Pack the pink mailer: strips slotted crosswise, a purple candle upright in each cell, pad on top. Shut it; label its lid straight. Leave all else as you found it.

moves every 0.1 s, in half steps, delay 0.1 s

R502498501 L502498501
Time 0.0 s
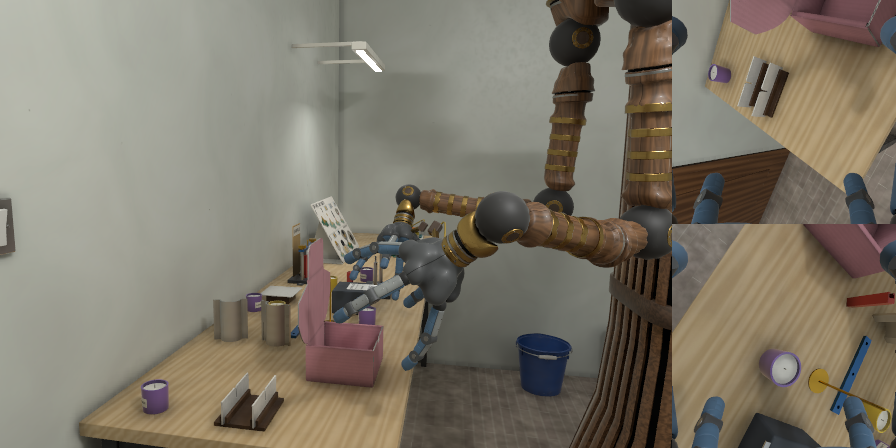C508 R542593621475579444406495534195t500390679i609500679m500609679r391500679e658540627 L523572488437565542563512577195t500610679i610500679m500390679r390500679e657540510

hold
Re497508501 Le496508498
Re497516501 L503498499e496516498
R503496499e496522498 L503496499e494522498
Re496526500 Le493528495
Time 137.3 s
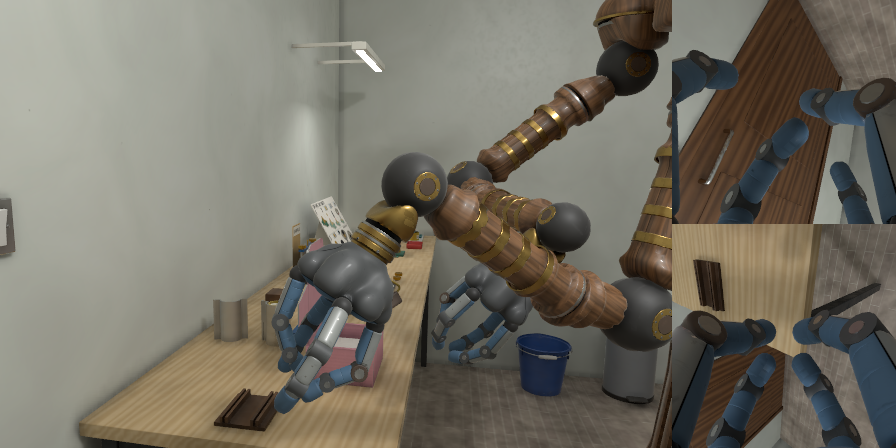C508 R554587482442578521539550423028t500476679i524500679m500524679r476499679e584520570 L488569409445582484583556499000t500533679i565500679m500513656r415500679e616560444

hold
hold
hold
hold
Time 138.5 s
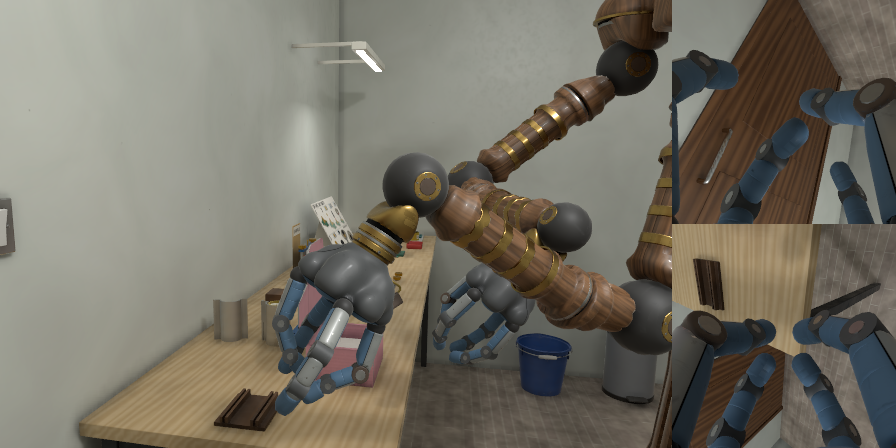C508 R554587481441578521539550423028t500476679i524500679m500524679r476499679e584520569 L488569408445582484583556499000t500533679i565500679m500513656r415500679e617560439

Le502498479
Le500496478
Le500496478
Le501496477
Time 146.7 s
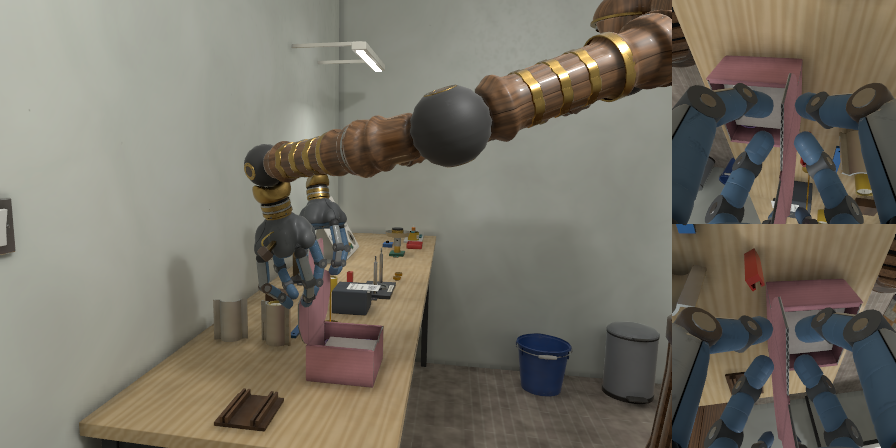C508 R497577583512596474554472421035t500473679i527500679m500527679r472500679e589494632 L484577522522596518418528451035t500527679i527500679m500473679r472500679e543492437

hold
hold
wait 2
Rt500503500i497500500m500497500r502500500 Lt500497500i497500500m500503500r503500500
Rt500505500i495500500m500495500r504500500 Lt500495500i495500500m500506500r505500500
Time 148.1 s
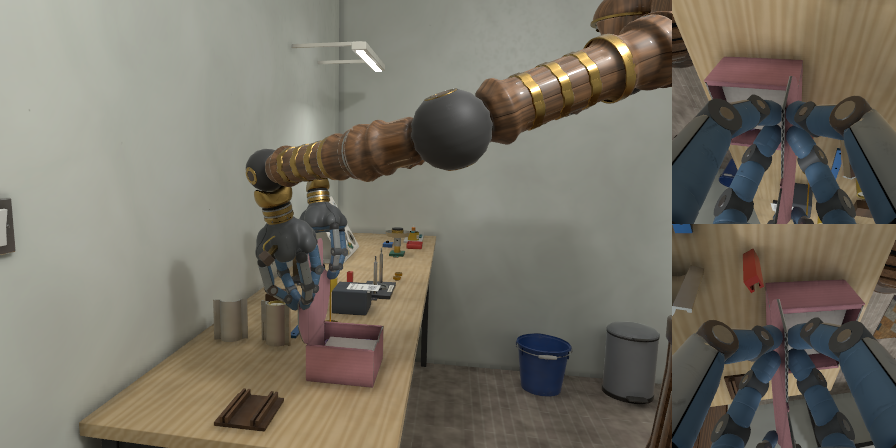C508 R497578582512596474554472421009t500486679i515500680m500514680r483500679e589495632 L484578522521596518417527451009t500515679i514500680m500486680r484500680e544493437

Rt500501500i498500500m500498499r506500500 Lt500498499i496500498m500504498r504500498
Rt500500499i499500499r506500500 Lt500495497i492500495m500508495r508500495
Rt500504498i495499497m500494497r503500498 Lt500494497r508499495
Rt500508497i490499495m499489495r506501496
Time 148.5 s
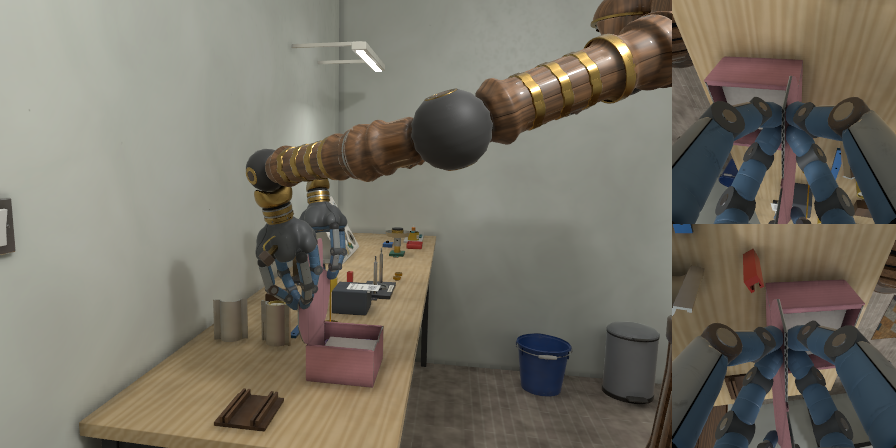C508 R497578582512596474554472421007t500487679i514501680m501513680r487499680e589495632 L484578522521596518417527451006t500514679i513500679m500488679r487501679e544493437

Rt500508497i489499495m499488494r506501495 Li493501496m499507496r506498497
Rr507501496
Rr507501496
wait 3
R504498500
R506498500500506500500 L507498499500494500500
R509498499500514500500 L510498498500486500500e499498497
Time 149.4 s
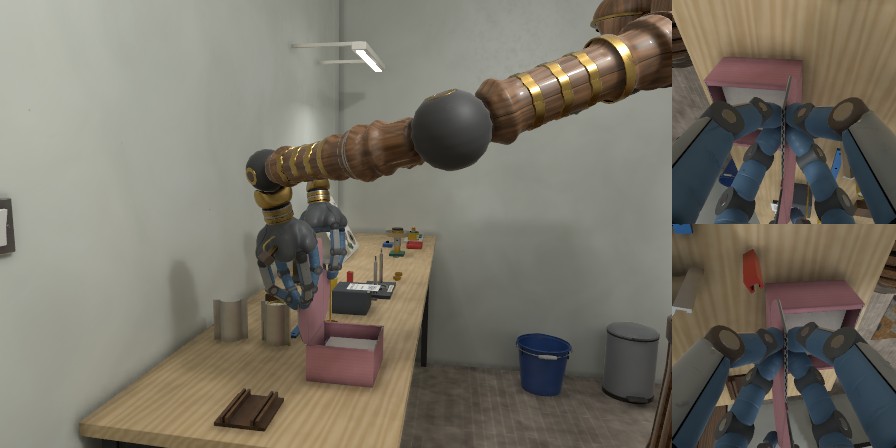C508 R498578582512596474554472420005t500488680i513501680m500513680r487500679e589495632 L484578522521596518418527450006t500514679i513500679m500488679r487501679e544493437

R514498497501524503500 L516498498499476502500
R519498495501530503500 L519498497501470503500i493502496r505497497
R522498494499534502500 L522498498501466503500
R521498491499534502500e525514519 L522498498502464501500
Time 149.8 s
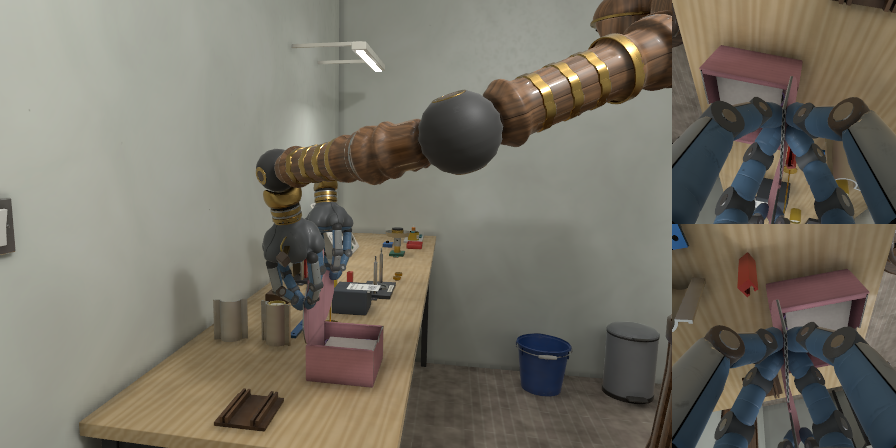C508 R500578582505596473538473411005t500488680i513501680m501513680r488500679e593498636 L487578522516596521428526435007t500514679i513500679m501488679r487500678e545494431

R519498491499536502500 L522498498502464501500
R520500489499536502500 L522498500502466501500
R520500489499536502500 L523498503502466501500e510512480
R518498488499536502500 L523498503502464501500e510510480
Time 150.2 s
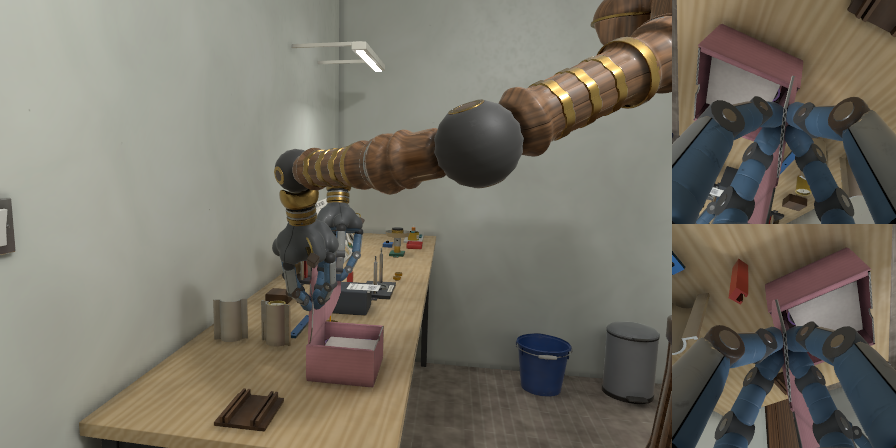C508 R504579580495596473510474404006t500487680i513500680m502513680r488500678e603503643 L491579522508596526450526417007t500514679i513501679m501488679r487500678e550498421

R517498485499536502500 L522498505501464503500
R517500485499534502500i490500495m498489495r505501497 L521498507501464503500
R516500483499534502500e515518500 L522500509504466502500
R516500483498536504500e517518501 L522500509504466502500
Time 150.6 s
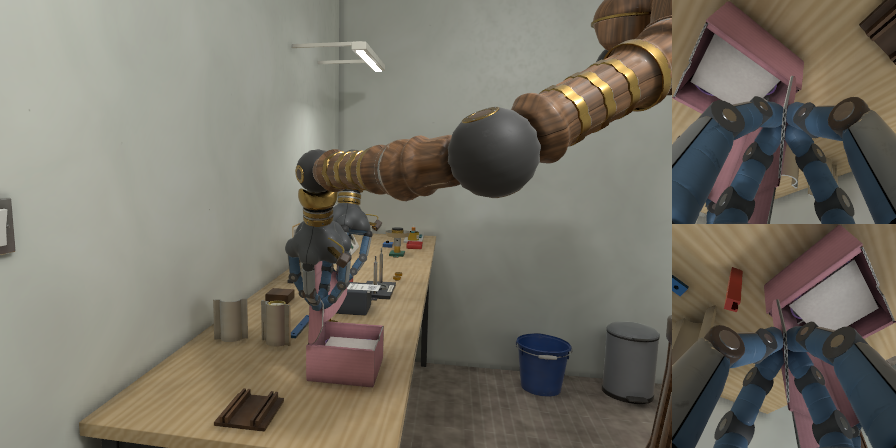C508 R507579577487596476485474405005t500487680i513500680m501512680r488500679e608507645 L495579523498596528474526407007t500514679i513501679m501488679r487501678e553502416

R516502483498536504500e518522499 L522500509503464503500
R516502483498536504500e517524496 L520500508503464503500
R514502482498534504500 L522500509503466503500
R512502481498534506500 L520502510503466503500
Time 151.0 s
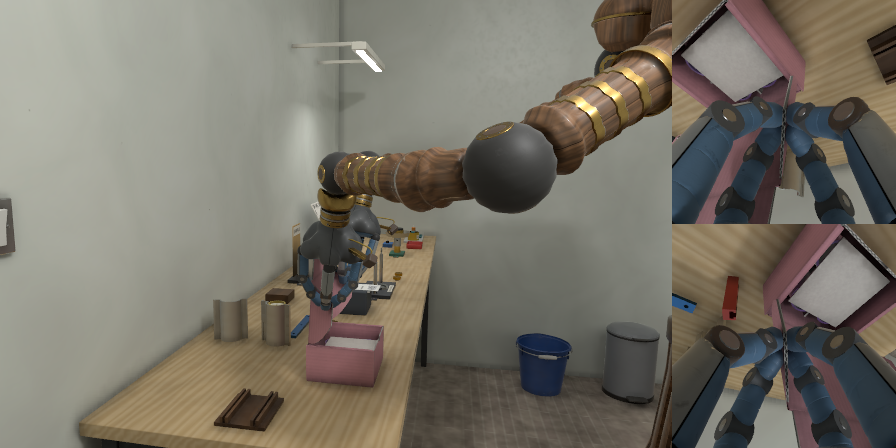C508 R509579574478595479461472412005t500487680i513500680m501512680r487499679e613512645 L499579525489595528499528404007t500514679i513501679m501488679r487501678e557506414

R512502481498536506500 L519502512505466504500
R512504481498536506500 L519502512505464504500
R510502480498534506500 L516502513502464505500e511524511
R510504480498534506500 L518502514505466504500e509524515
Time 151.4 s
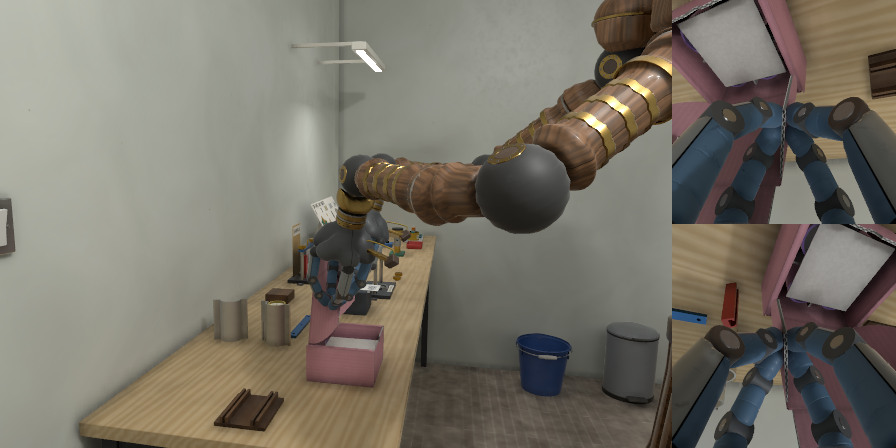C508 R511580570469594485440468426005t500487680i513501680m501512681r487499679e617519643 L502580528478594526524531408007t500514679i512501679m501488679r487501678e560512414

R508504482498534506500 L518504514505466504500t501495497i493502496m497507496r504497498
R510506480499534508500e511530479 L519506512505466509500
R518514482501528518500e531538483 L525512508506472516500
R528520486503520525500 L532518502510480524500
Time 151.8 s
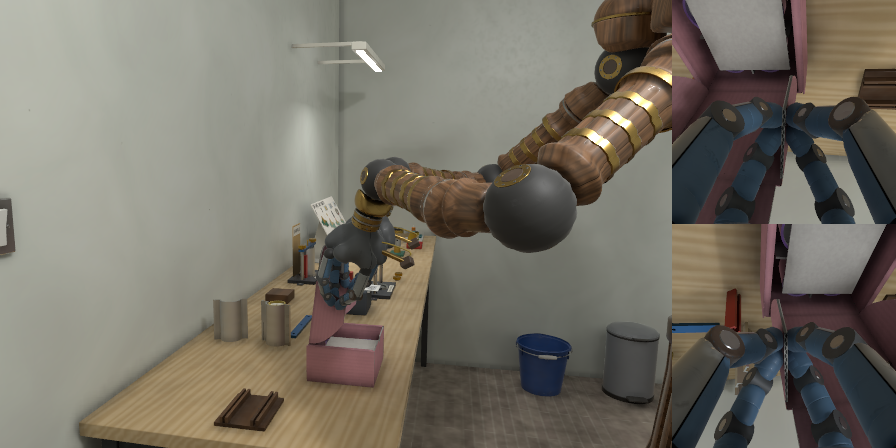C508 R512581567461592491427464442005t500488680i513501680m501512680r487499679e619524640 L504581530468592524542536417006t500514678i512501679m500488679r487500678e563518416

R533526488505512530500 L534524497509490530500
R532530490507506535500 L533528494510496534500
R532534492509502536500 L533532494509498536500
R531536493510500534500 L531534493509500536500e566544477
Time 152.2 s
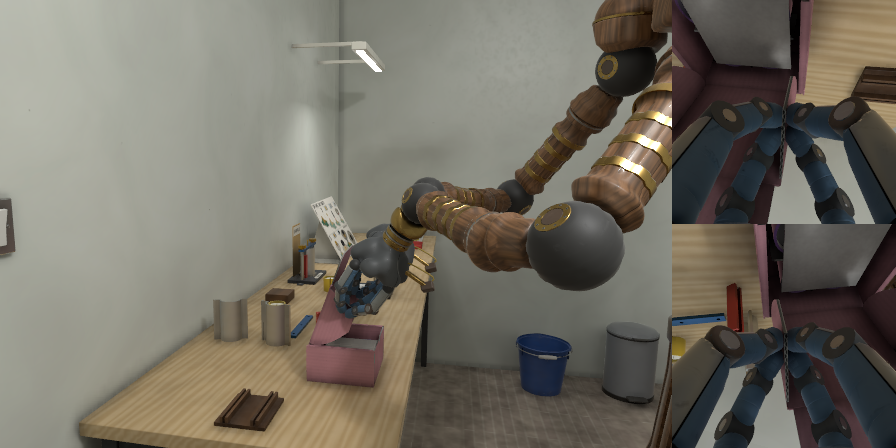C508 R518585565440580498433448446005t500488680i512501680m501512681r487500678e634535637 L510585530447580527538551423006t500514678i512501679m500488679r487500678e576529412

R528536494510498534500t501507496m498489493r505502497 L526534494507500535500
R524534495508498532500 L524532495507500531500
R515522495505500519500 L516520498503500519500
hold
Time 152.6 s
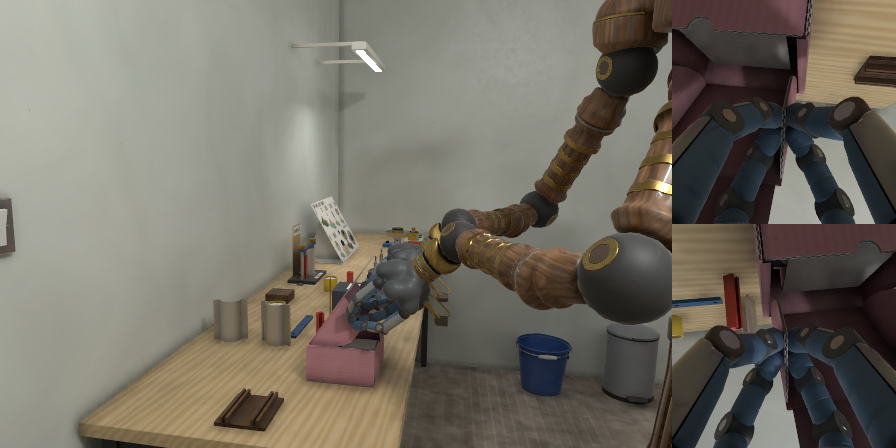C508 R523592564422563502448437443005t500488679i512501680m501513680r487500678e653544634 L515592529429563530524562426006t500514678i512500679m500488679r487500678e591539407

hold
hold
Rt501503498i495499497m499494497r503501499
Rt500499500i500499500m500499500r500499500
Ri501500500m500501500r499500500
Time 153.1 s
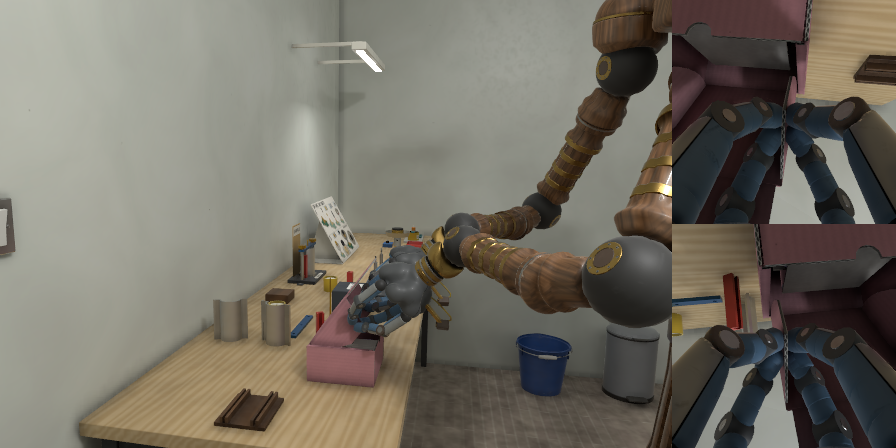C508 R523592564422563502448437443008t500487679i514501680m501514681r486499679e653544634 L515592529429564530524562425006t500514678i512500679m500488679r487500678e591539407

Rt500499500i502500500m500502500r498500500
Rt500498500i502500500r497501500
Rt500497500i503500500m500503500r497501500
Rt500491499i509499499m499509499r491500500
Rt500486499i510499499m499510499r489500500
Rt500487499
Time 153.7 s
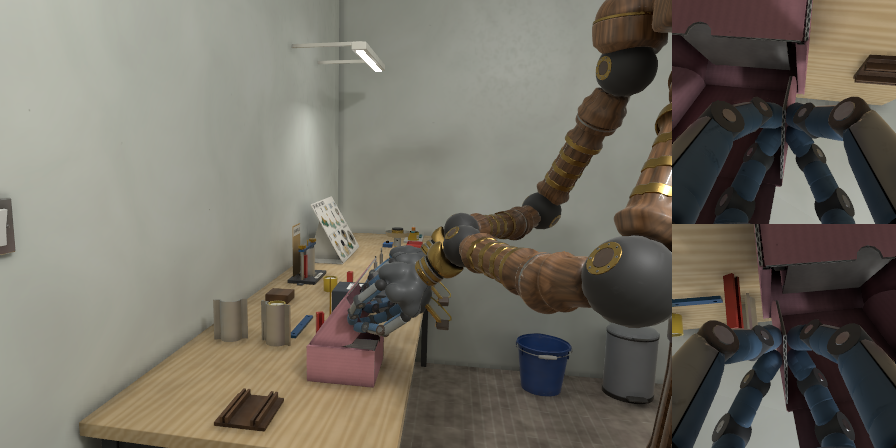C508 R523592564422563502448437443019t500481679i519501679m500519680r481500678e653544634 L515592529429564530524562425006t500514678i512500679m500488679r487500678e591539407

Rt500491499m500504500r496500501
Rt500501500
Rt500504501
Rt500505501r501500500
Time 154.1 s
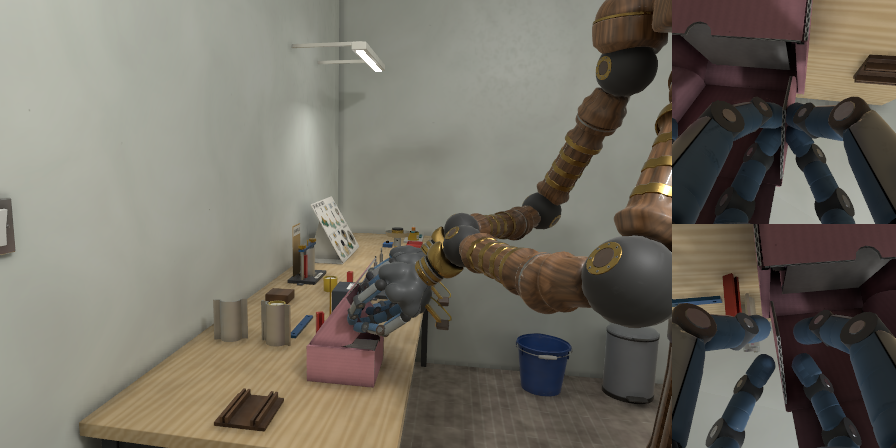C508 R523592564422563502448437443033t500472678i525501679m500525679r475500679e653544634 L515592529429564530524562425006t500514678i512500679m500488679r487500678e591539407

Ri500499500 Lt501495498i493503496m498508495
hold
hold
R511492500
R524482499
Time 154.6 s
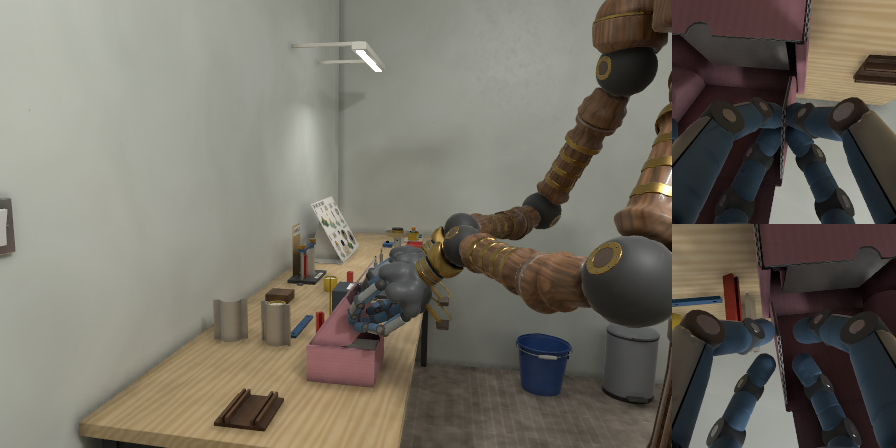C508 R523592564422563502448437443030t500475679i525500679m500525679r475500679e654544634 L515592529429564530524562425006t500514679i512500679m500488679r487500678e591539407

R538472503
R547462511
R548464531506494496500
R541476558514486486500
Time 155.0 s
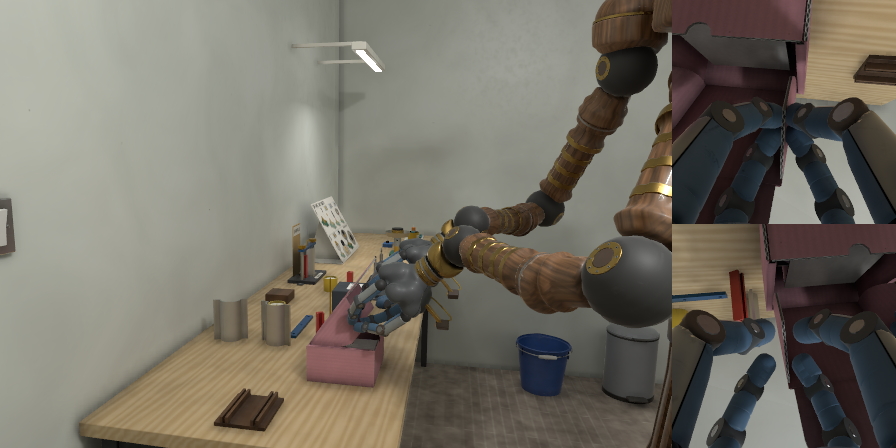C508 R531586565422563501448437442030t500475679i525500679m500525679r475500679e659540641 L515592529429564530524562425006t500514679i512500679m500488679r486500678e591539407

R521486576524478480500
R495490576528472475500
R472488562529466471500
R457484547529464471500
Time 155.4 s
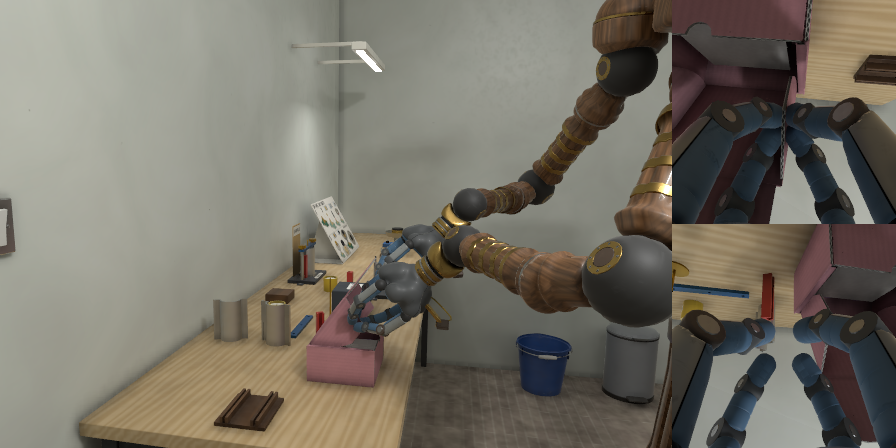C508 R534583581433574501452457424030t500475679i525500679m500525679r475500679e648519658 L515592529429564530524562425006t500514679i512500679m500488678r486500678e591539407

R446478530527464472500e374374537 L501500498
R437474515524462473500
R430474501522460472500
R428476490522460472500
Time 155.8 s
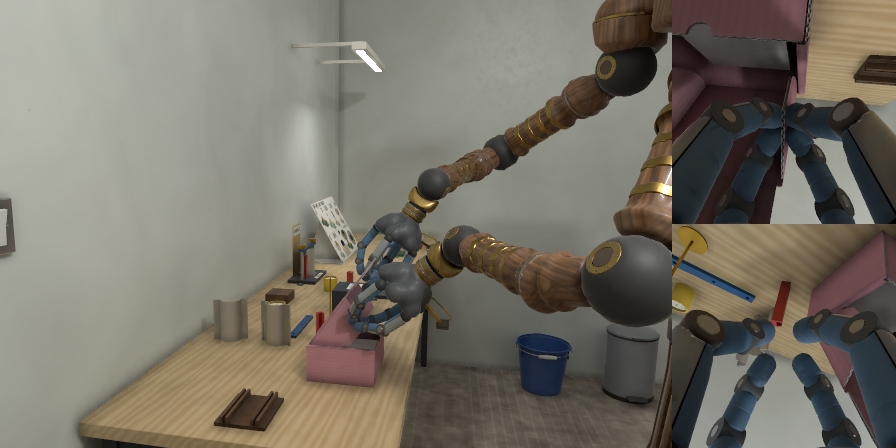C508 R522580587449586500470483406030t500475679i525500679m500525679r475500679e621493662 L515592529429564530524562425006t500514678i512500678m500488678r486500678e592539407

R427476478520460474500
R427478467516458472500
R429482457513458473500
R431486447513458475500
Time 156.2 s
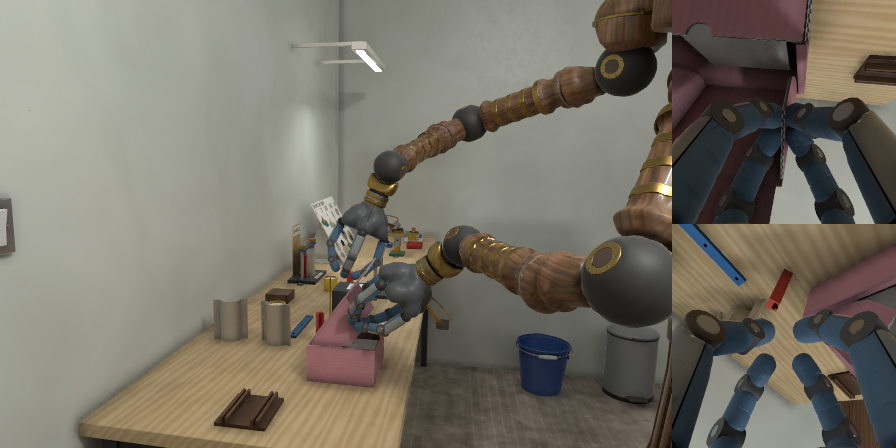C508 R508576582465594500496499400030t500475679i525500679m500525679r475500679e602479654 L515592529429564530524562425006t500514679i512500678m500488678r486500678e592539407

R437492439511456474500
R442496431509454473500
R448502426506456474500
R458508424505460478500e430510378
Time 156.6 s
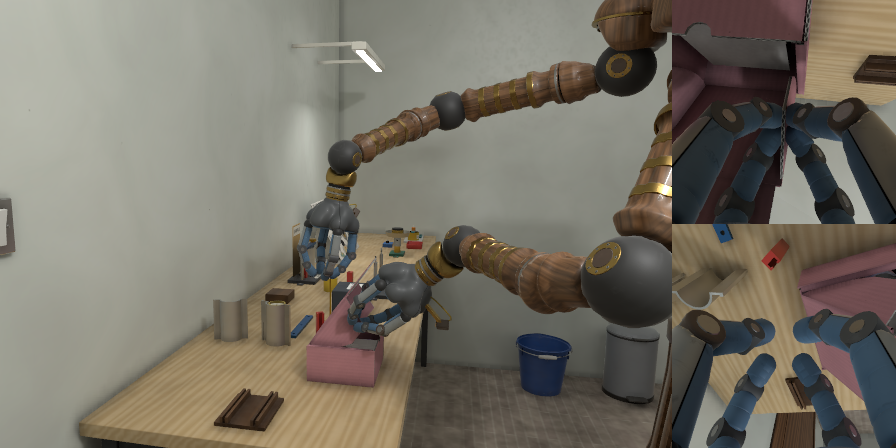C508 R494574569484599500529504404030t500475679i525500679m500525679r475500679e582473633 L515592529429564530524562425006t500514679i512500678m500488678r487500678e592539407

R469510433502466484500e449512394
R481506453501476487500e465514416
R493502475500486494500e480512448
R499498493e493506480
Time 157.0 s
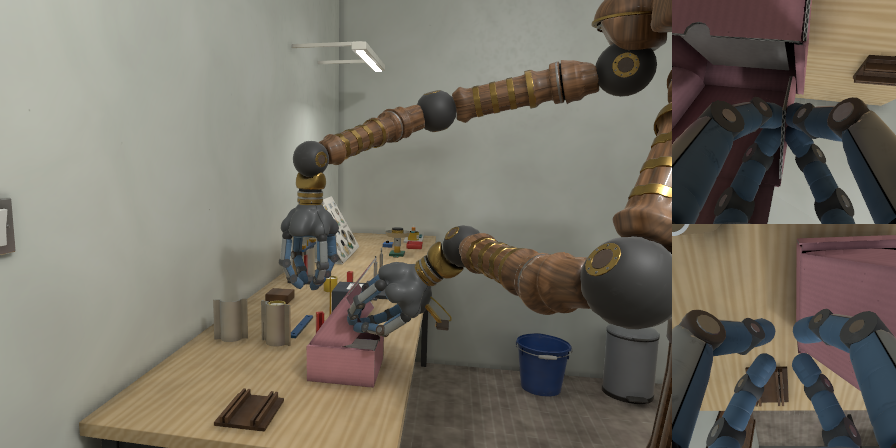C508 R487577555500600500553500415030t500475679i525500679m500525679r475500679e571475611 L515592528429564530524562425006t500514678i512500678m501488679r487500678e592539407

R502498501e499504493
Re497504492
R502498501500500500500
hold
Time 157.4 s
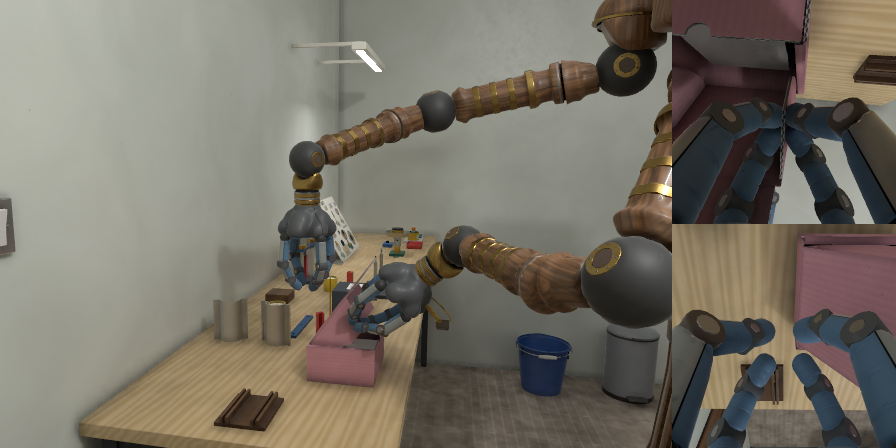C508 R486577553500600500555500416030t500475679i525500679m500525679r475500679e570475609 L515592529429564530524562425006t500514678i512500679m500488678r487500678e592539407

hold
hold
Rt500494502i506500502m500506502r494500502
Rt500466507i534500507m500534507r466500507
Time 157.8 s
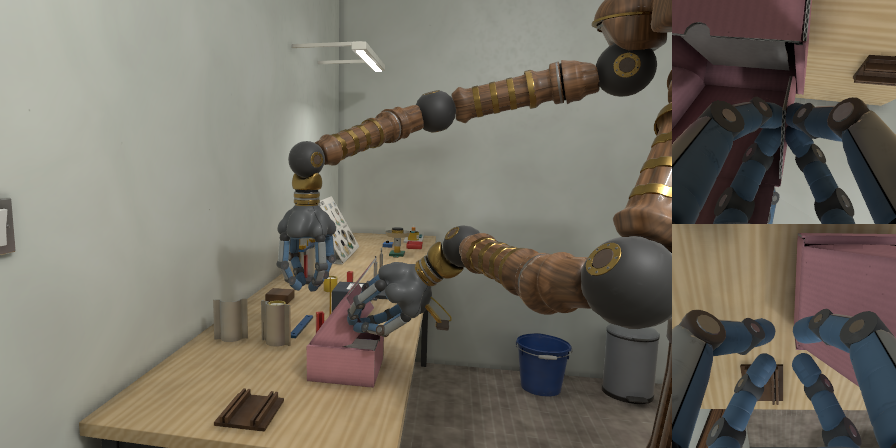C508 R486577553500600500555500416032t500474679i526500679m500526680r475500679e570475609 L515592529429564530524562425006t500514679i512500679m501488679r487500678e592539407

Rt500430502i572500502m500570503r430500503
Rt500407484i596500485m500596485r404500486
Rt500424475i575500481m500576481r424500481
Rt500458479i550500477m500551477r449500477
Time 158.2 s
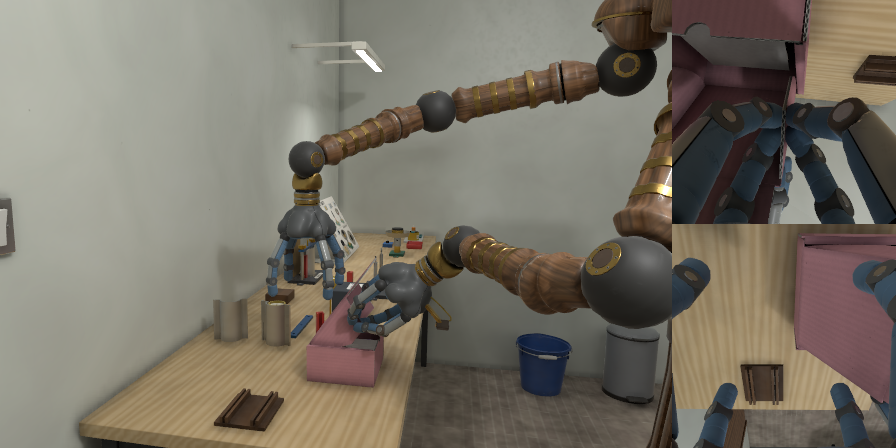C508 R486577553500600500555500416195t500381671i616500675m500615675r385500676e570475609 L515592529429564530524562425006t500514679i512500679m501488679r487500678e592539407

Rt500483489i522500487 Lt501495497m497508496
hold
hold
Rt500497497
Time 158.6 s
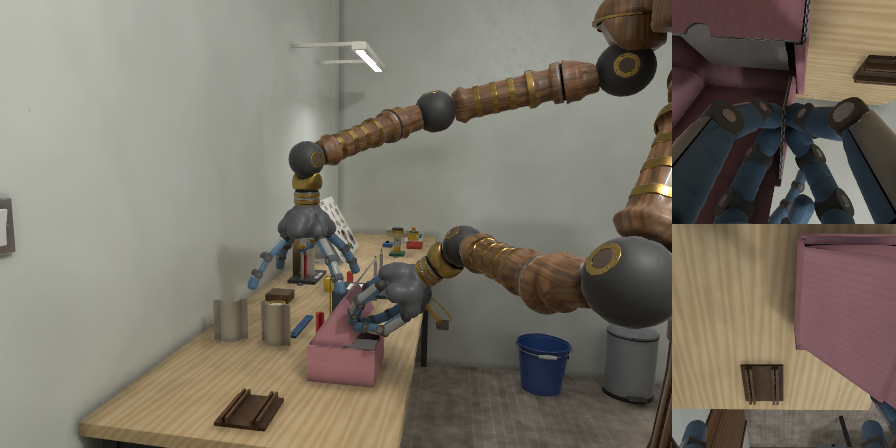C508 R486577553500600500555500416195t500364660i637500662m500637662r363500662e570475609 L515592529429564530524562425006t500514678i512500679m500488679r487500678e592539407

Rt500500498
R504508502t500509507i495500503m500494503r506500503
R504526502500502500500t500507506
R502540501t500504504i495500502r506500503
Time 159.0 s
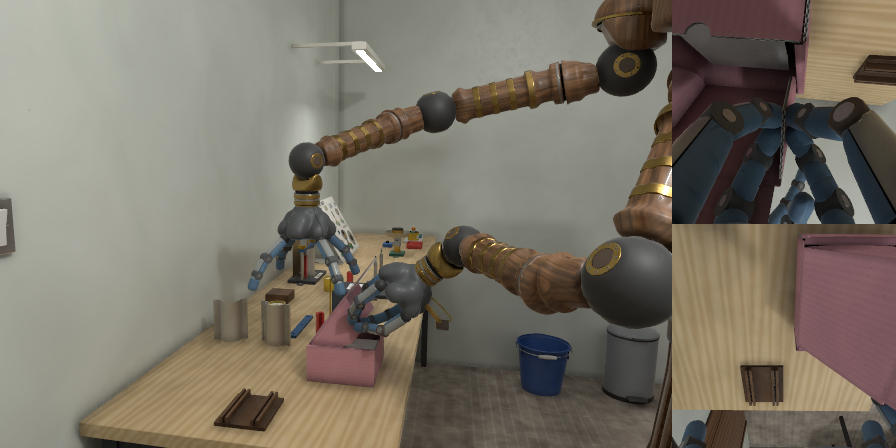C508 R486579553500600500554500416195t500369664i634500664m500634664r366500664e570477608 L515592529429564530524562425006t500514678i512500679m500488679r487500678e592539407

R502542501t500504503i496500501m500495503r505500503
R501536503499502502500i496500501m500495503r505500503
R504530502i496500502
R504520502t500499500i499500501m500500499r500500499
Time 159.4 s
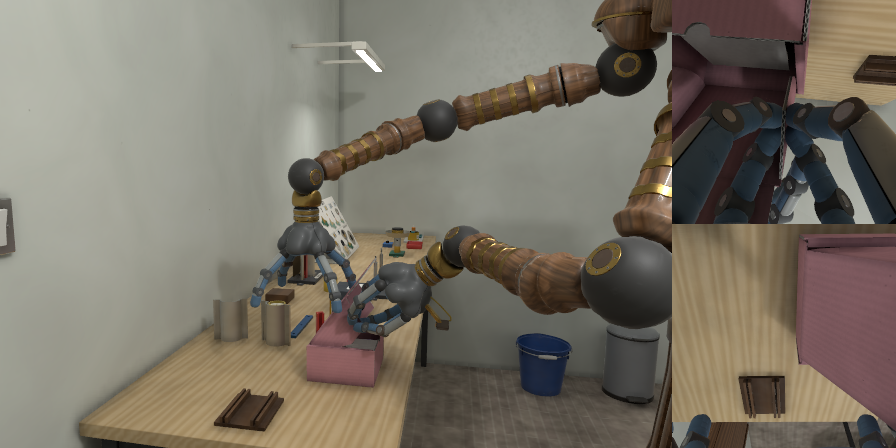C508 R486588553500600500553500415195t500373667i629500666m500628667r372500667e571482606 L515592529429564530524562425006t500514678i512500678m500488679r487500678e592539407

R502508501t500504502i493500504m500495502r505500502
Rt500501501i498500502m500499501r501500501
Rt500502501i496500502m500495503r505500503
Rt500498499i501500499m500501500r499500500
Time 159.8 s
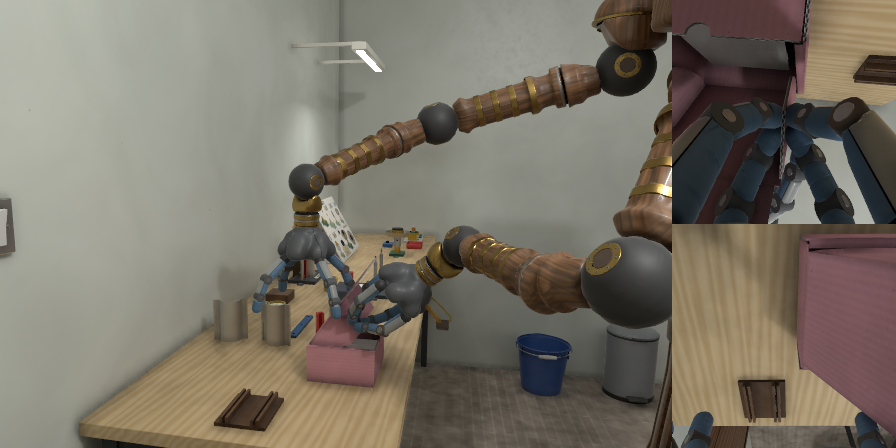C508 R486589553500600500553500415195t500374668i626500668m500626668r374500668e571483605 L515592529429564530524562425006t500514678i512500678m500488679r487500678e592539407

R504498502t500504503i495500503m500496503r504500503
Rt500510507i491500507m500491506r508500506e494498489
Rt500511508i490500507m500488508r511500508
Rt500506505i494500505m500493505r507500505
Rt500499499i498500501m500498501r503500501
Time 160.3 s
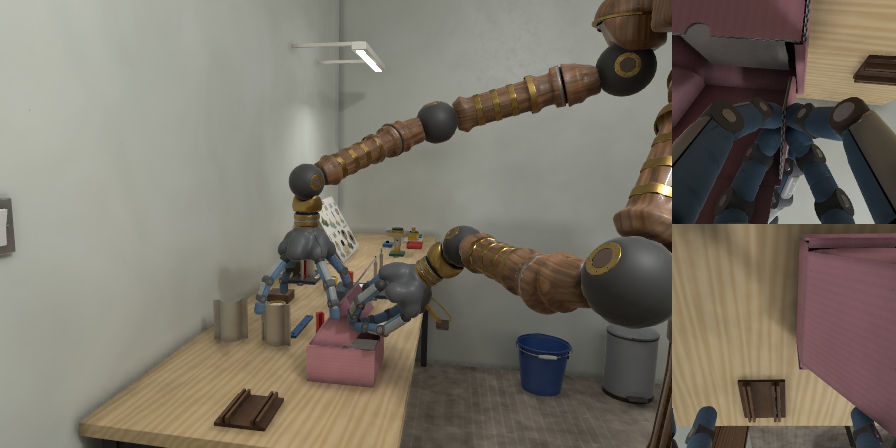C508 R486589553500600500553500415195t500384675i618499674m500617675r383500675e570482605 L515592529429564530524562425006t500514678i512500678m500488679r487500678e592538407

Rt500499498i496501501m500497500r503500500
Ri495501501r503500500
Rt500505503i491501504m500492504r507500503
R502498501500500500500t500505503m500493504
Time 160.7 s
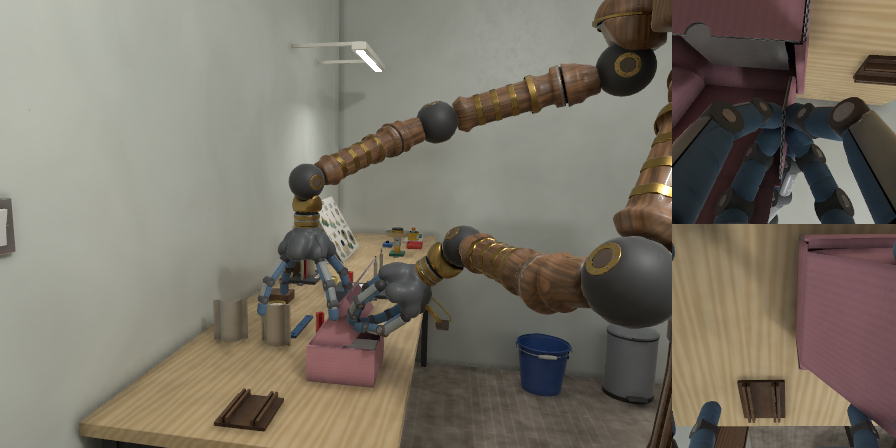C508 R486589553500600500553500415195t500383674i617499674m500615675r387500675e570482605 L515592529429564530524562425006t500514678i512500678m500488679r487500678e592538407

hold
hold
Rm501494502
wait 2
Rt500499500i496501502m501499501r495500499 Lt501495498i493504496m496509495
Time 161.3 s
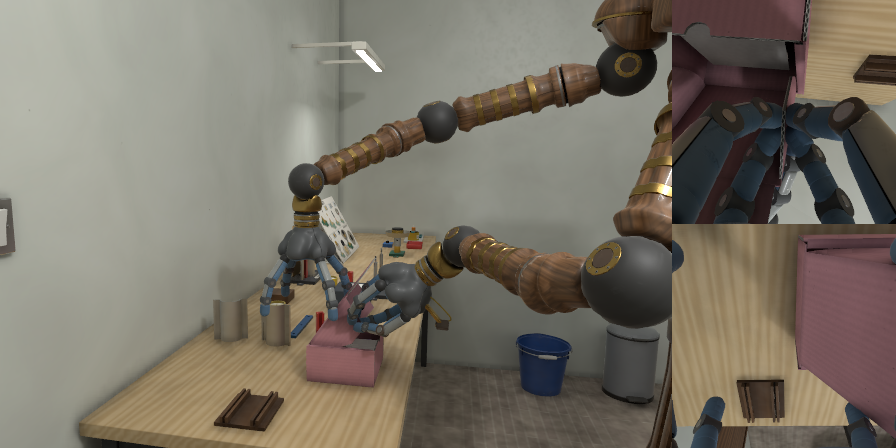C508 R486589553501600500554499416195t500388677i616499675m499613676r392500678e570482605 L515592529429564530524562425006t500514678i512500678m500488679r487500678e592538407

Ri496502503m502499501
Ri495502503
Ri494502504m502498502
Ri493502503m502497502
Ri492502503 Lt501498499i496502498m498504498r502499499
Ri492502503m502496502 Lt500500499i499500500m500501500r501500500
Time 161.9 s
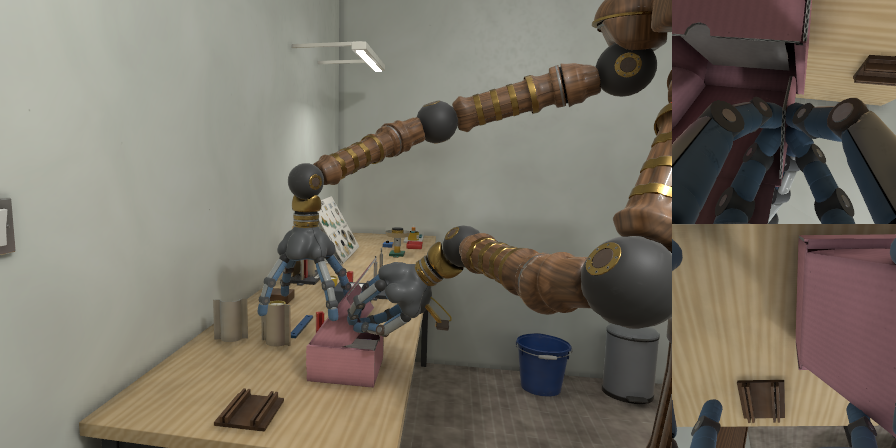C508 R486589554501600500553499416195t500387677i616499676m499615677r387500677e570482604 L515592529429564530524562425008t500514679i513500679m501487679r486501679e592539407

R502500501i492503503m502495502 Lt500501500i501500500m500499500r499500500
Ri491503503 Lt500502500i502500500m500498500r498500500
Lt500502500i502501499m499498499r497499499
Ri490503503m502494502 Lt500503500i503501500m499497500r496499500
Lt500508500i508500500m499491500r492499500
Ri490503504m503494502 Lt500509500m500492500r493500501
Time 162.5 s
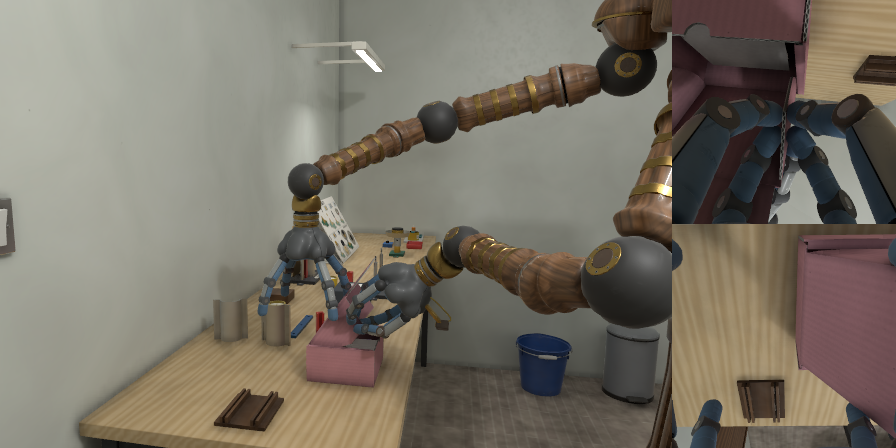C508 R486589554501600500554499416195t500387677i615499676m499615677r387500677e570482604 L515592529429564530524562425013t500517679i516500679m500484679r483500678e592539407

Ri490504504m503493502 Lt500508500m500494500r496500501
Rm504493502 Lt500502500
Ri489504504 Lt500498500
hold
Ri488504505m504493503 L510492498
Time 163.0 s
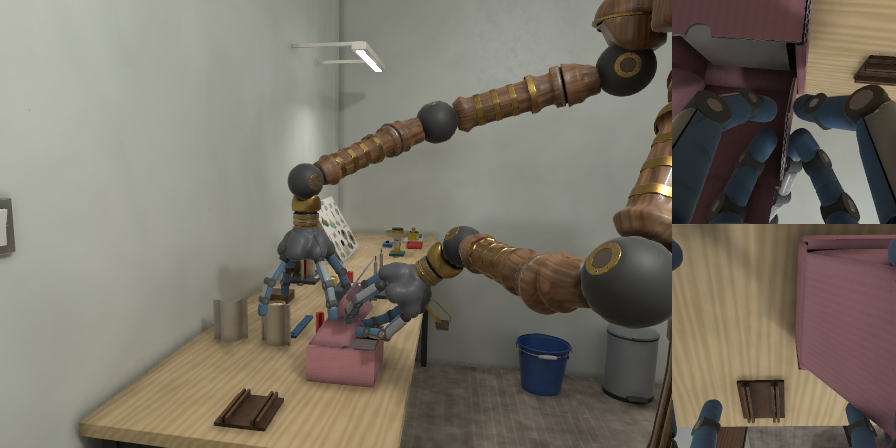C508 R486589554501600500554499416195t500387677i615499676m499614676r387500677e570482604 L515592529429564530524562426027t500524679i522500679m500477679r478500679e592539407

L523480492
Ri488505505m505492503 L536470487
L547466485
R504502500i487505504 L563464489
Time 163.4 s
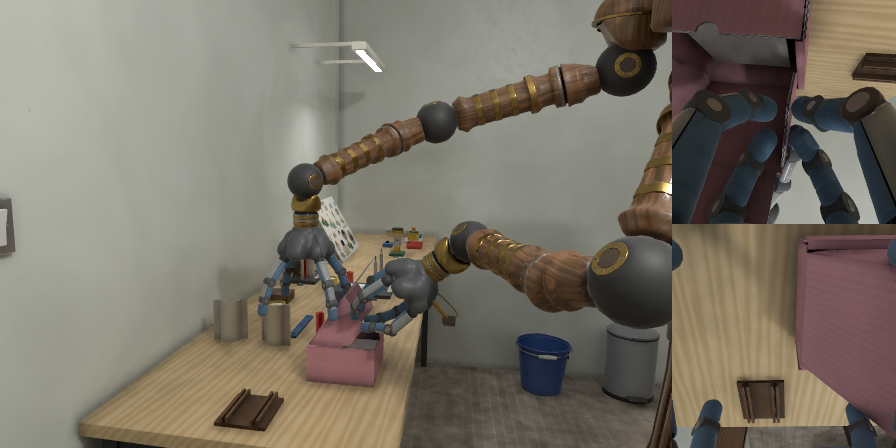C508 R486589554501600500554499416195t500387677i614499677m499614676r387500677e570482604 L521587527429563531524562426026t500523679i522500679m500477679r478500679e594538403

R510506498m505491503 L578460494
R514512497m506491504 L584454500498500495500
R519518497i487506505 L574446509493500486500
R519520497 L542446520488498478500
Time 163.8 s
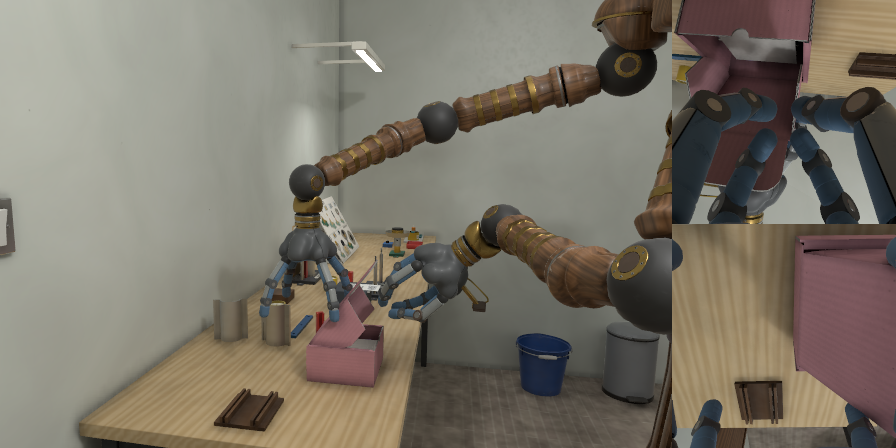C508 R488590553501600500553499415195t500387677i614499677m499614677r387500677e571483605 L537578526431566530525561425026t500523679i522500679m500477679r478500679e596539402

R517522496i487507505 L501454529484496470500
R514520497i486507505 L476462531482496466500
R510514498m507490503 L470466531482498466500
Ri486507505 L471466529483498467500
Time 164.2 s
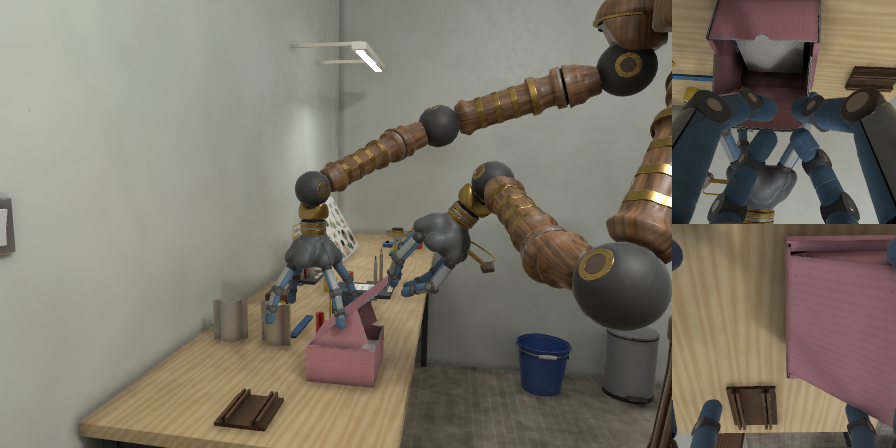C508 R491594553501600500553499416195t500387677i614499677m499614677r387500677e572485606 L537569531447583520539545419026t500523679i522500679m500477679r478500679e587542421

R503502499i485507505 L471466527485496468500e419464579
Ri485508505m507490504 L468468530485498468500e397432565
Rm507489504 L460472533483498467500e387408559
Ri484508505 L461488531487498473500e409412547
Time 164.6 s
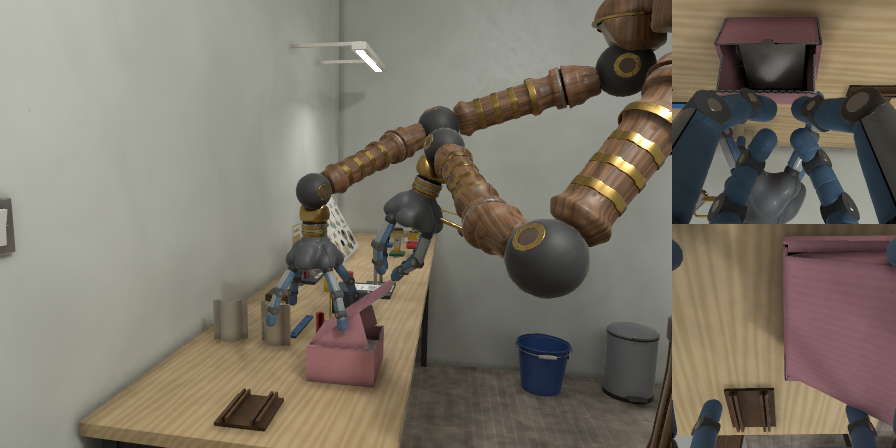C508 R491595552501600500554499416195t500387677i614499677m499614677r387500677e572485606 L531563537470595509549523416026t500523679i522500679m500477679r478500679e566529436

L468512526495498485500e442436524
Ri484508505 L476528516500500496500e473466508
R503500499i483508505m507488504 L481530509e491490507
L489520506
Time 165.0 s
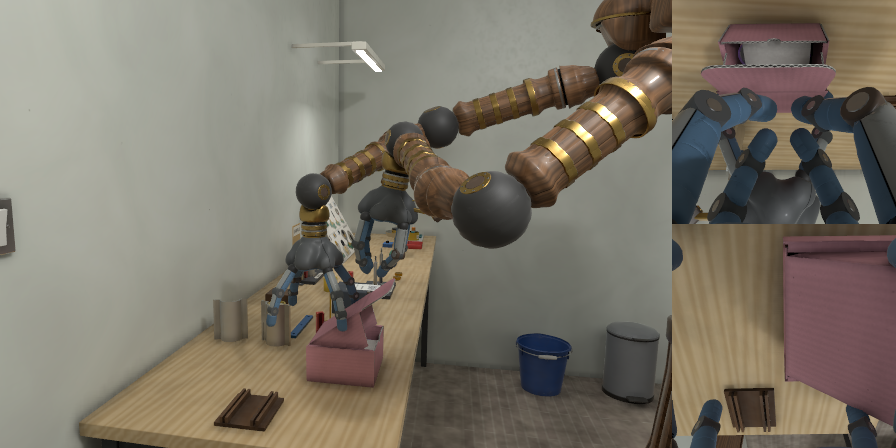C508 R491595553501600500553499416195t500387677i614499677m500614677r387500677e572485606 L524566542480598504552514416026t500523679i522500679m500477679r478500679e558520439

L497510501
Ri483509505
Ri483509506m508487505
hold
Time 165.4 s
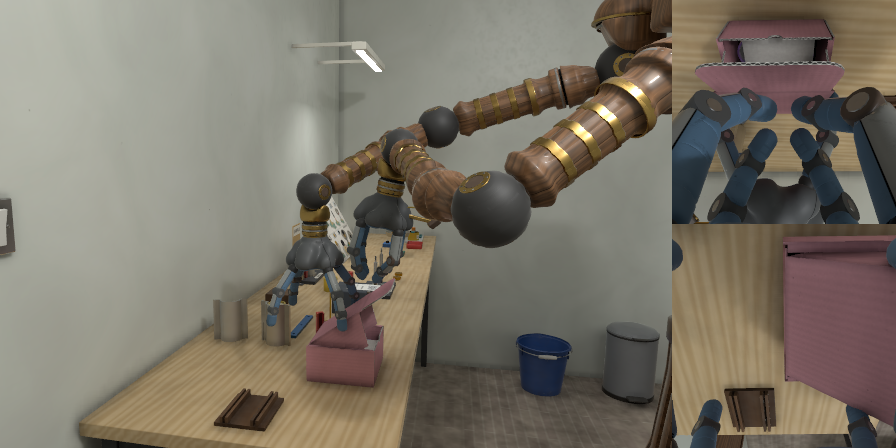C508 R491595553501600500553499415195t500387677i614499676m499614677r387500677e572485607 L523569542480598505552515416026t500523679i522500679m500477679r478500679e559521439

L502504501500498500500
Rm508486505 L504514500
Ri482510506 L514522497
L526526494
